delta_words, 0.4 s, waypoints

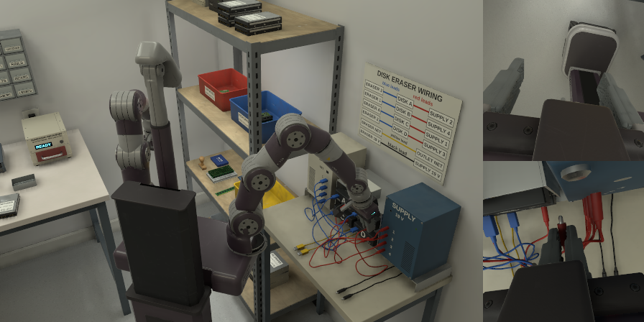R 394 974 1186, 31 94 16, 46 0 -89, 10. L -358 897 1505, 0 100 0, 95 0 -31, 94. Base. Camera 1138, -2 51 86, 100 4 0

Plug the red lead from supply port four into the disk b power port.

R left 9 down 13 away 30 tipaway 0 close 10 L right 0 B500500500
